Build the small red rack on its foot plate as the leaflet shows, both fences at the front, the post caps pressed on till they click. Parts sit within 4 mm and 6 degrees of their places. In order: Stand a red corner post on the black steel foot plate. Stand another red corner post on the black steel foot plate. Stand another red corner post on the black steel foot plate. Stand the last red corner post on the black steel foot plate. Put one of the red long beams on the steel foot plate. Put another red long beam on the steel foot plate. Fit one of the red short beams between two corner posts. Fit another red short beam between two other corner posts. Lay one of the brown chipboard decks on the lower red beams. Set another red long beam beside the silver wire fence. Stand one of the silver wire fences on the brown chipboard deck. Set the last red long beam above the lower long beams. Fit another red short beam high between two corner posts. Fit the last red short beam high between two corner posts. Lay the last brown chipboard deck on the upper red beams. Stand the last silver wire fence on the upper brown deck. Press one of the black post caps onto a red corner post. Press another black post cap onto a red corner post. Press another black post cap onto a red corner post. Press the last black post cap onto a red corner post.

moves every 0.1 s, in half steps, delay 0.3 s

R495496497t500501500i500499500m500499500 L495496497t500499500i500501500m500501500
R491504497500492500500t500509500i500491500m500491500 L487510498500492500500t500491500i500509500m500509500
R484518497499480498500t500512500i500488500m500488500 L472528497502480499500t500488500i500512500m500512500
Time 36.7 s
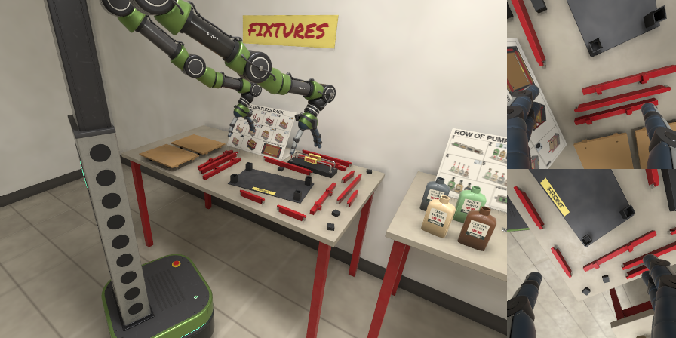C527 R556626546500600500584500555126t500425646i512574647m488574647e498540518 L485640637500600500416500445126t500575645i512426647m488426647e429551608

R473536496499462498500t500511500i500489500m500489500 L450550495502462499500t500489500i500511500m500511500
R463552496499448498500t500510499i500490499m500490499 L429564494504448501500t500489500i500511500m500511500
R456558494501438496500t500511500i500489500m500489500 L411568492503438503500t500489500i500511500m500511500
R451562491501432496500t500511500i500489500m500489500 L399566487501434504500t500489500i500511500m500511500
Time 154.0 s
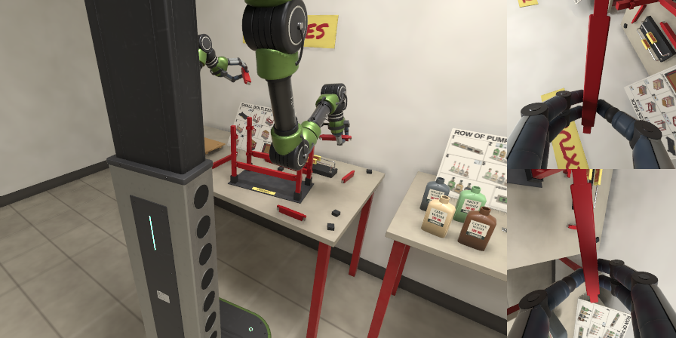C527 R597614551546568556521430568010t500486644i512512647m488513646e528595466 L489556601590526536465591523010t500512644i512485646m488485646e426592526

L497490497
hold
Rt500524488m500478489
R497496499
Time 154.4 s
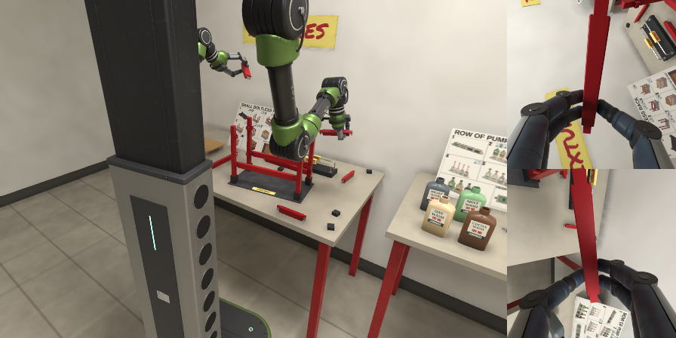C527 R597610550546568556521430568010t500486644i512512647m488513646e528590465 L489552601590526536465591523010t500512644i512485646m488485646e425587525

hold
hold
R497506497501508504500 L492514503491490497500
R497518497503516508500 L485532507481478494500
R497530497504526513500 L479556513469466489500
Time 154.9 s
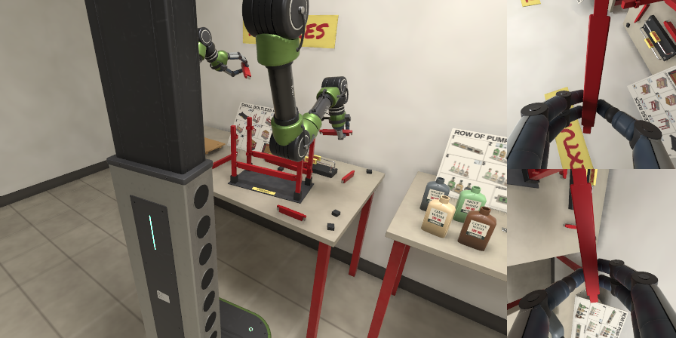C527 R597610551546569556522430568010t500486644i512512647m488513646e528590465 L489552601590526536465591523010t500512644i512485646m488485646e425587525

R495538497506532517500 L474570517462456487500
R495542497506536519500 L471580520457450485500
R492544496505540522500 L469584521455448485500
R492544496506540523500 L466586520453446486500
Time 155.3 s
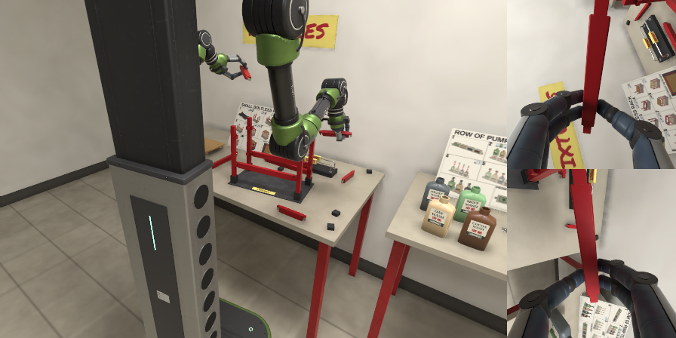C527 R597613550548570553531430564010t500486644i512512647m488513646e528590466 L487557602586527543466594509010t500512644i512485646m488485646e424589521

R491542497504540524500 L466584520452446489500t500478490i500522489m500522489
R489542497502540525500 L466586520452446489500
R487540498502540525500 L468584519452446489500
R485538499502540525500 L468584517454446488500
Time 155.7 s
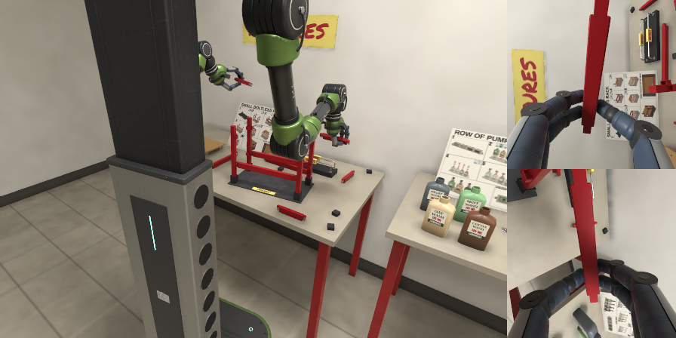C527 R596621550550574544552433553010t500486644i512512647m488513646e529590467 L482571606573533559476594476010t500512644i512485646m488485646e421591515

R483536499500538525500 L468582517452446489500t500476488i500520490m500520491
R481534500499538528500 L468580517452446489500
R478532499499538528500 L470580516452448489500
R479530501497538528500 L471580514453448490500
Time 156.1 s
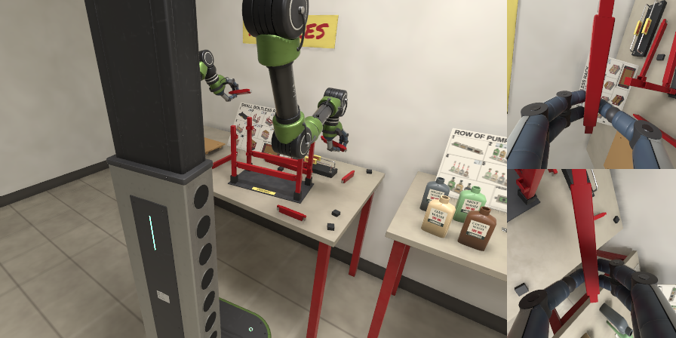C527 R594628550549581534571441539010t500486644i512512647m488513646e530589469 L477585610556546568494585448010t500513645i512486645m488486645e421592513

R478528499497538528500 L470578512451448491500
R477526499495538529500 L470576510451448493500
R476524497493538530500 L472576509449448494500
R476522497493538530500 L475574506448448496500
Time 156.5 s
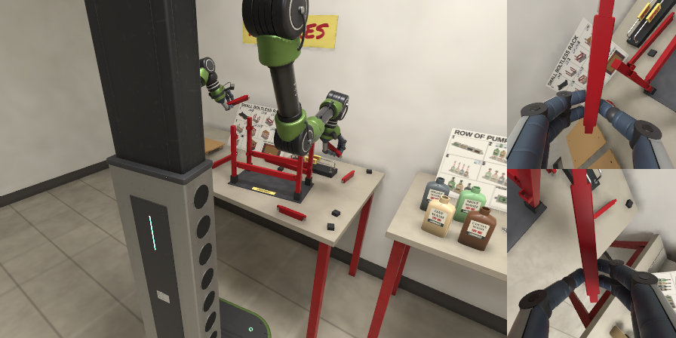C527 R591634550542588523586454522010t500486644i512512647m488513646e533587472 L472599613539562568517568428010t500513645i512486645m488486645e421591515

R475522496494536532500 L478574503448450496500
R475522496494536532500 L481574500446452497500
R475522496492536532500 L484576495444452497500
R473520494492536532500 L491576490445454499500
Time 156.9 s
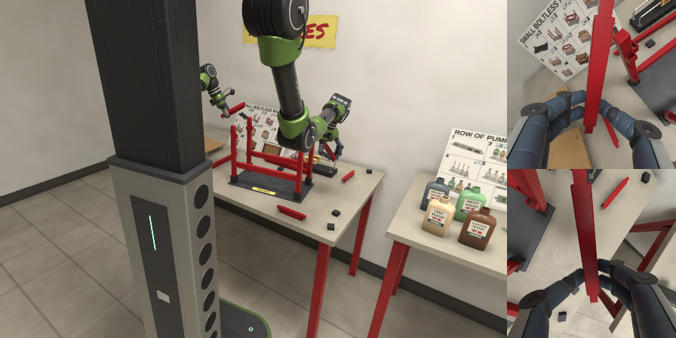C527 R587638550530595511595469504010t500486644i512512647m488513646e536585475 L467612615523579557541545421010t500513645i512486645m488486645e422590520

R471520495492536532500 L495576485443456500500
R468522494492536532500 L501578478444456502500
R467524496492536532500 L507580470442458502500
R461526496492536532500 L515584461442458502500
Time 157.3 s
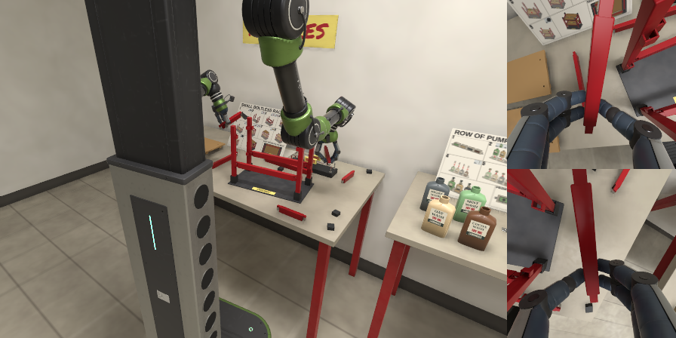C527 R582642549515599502598486486010t500486644i512512647m488513646e539584477 L465625614511593535563520425010t500513645i512486645m488486645e423587527

R453530497491534530500 L524588452444460502500
R440542503492528528500 L537594441450464502500
R434550509495522523500 L550596435461472502500
R437552513 L551582445475484502500
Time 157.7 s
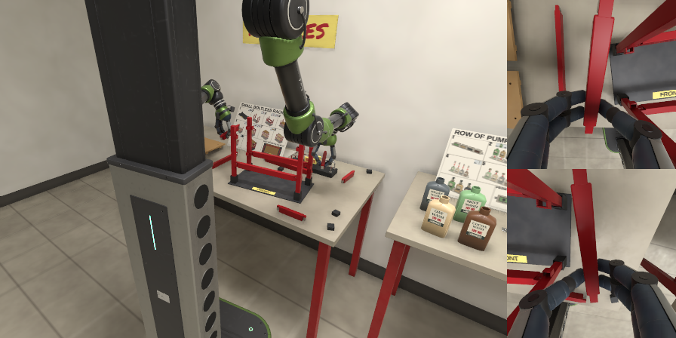C527 R576646548496600496594502466010t500486644i512512647m488513646e540583478 L466639609505600504579499439010t500513645i512486645m488486645e425583534

R450546514498508507500 L543560458487492500500
R467530509 L528534476
R483514506
hold
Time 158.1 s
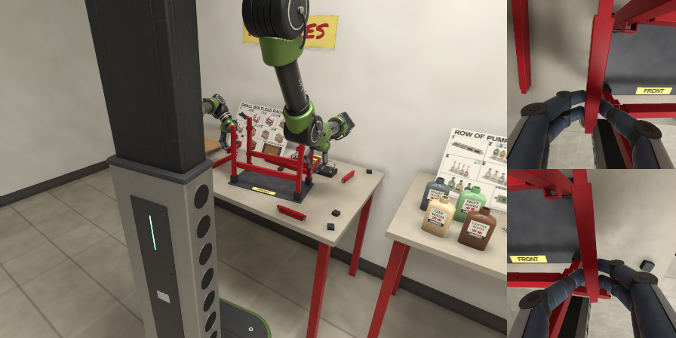C527 R566654550484599494589511455010t500486644i512512647m488513646e539583478 L473654599504599484587488453010t500513645i512486645m488486645e428581537

hold
hold
hold
Rt500523489i500475487
